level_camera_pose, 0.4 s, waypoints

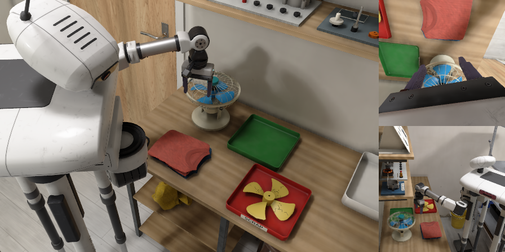R 34 801 1044, 0 100 0, -96 0 26, 80. Base. Camera 1059, 0 69 73, 100 0 0
R508700511500600500404500526080 B500500500

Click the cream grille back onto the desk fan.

done
